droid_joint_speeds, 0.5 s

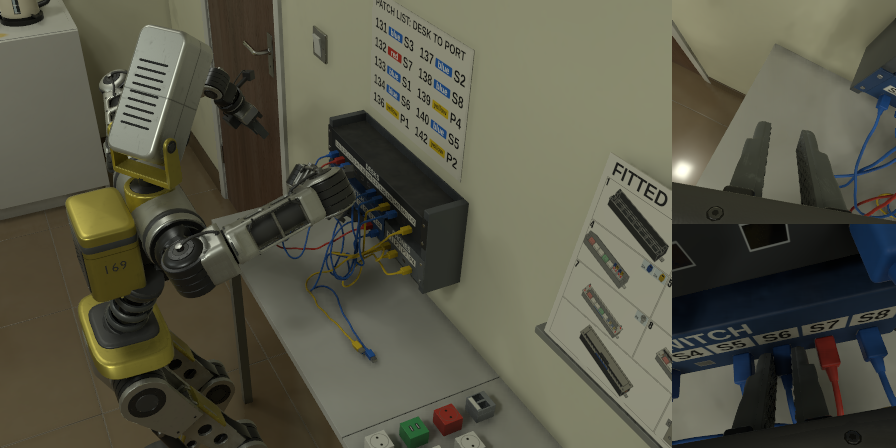R joints 108 4 -118 95 58 -66 -75, 538 24 180, 71 -1 -71, -2 -100 0, 14. L joints 138 80 -116 132 79 -85 -117, 407 330 306, 56 13 -82, 23 -97 0, 23. Torso joints 375. Base. Camera -209 -1341 1245, 37 73 -57, 89 -45 0

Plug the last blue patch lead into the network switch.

[0.02, 0.00, 0.01, 0.01, 0.02, -0.01, -0.01, 0.74, 0.00, 0.00, 0.00, 0.00, 0.00, 0.00, 0.00, 0.79, 0.000, 0.000, 0.000, 0.000]
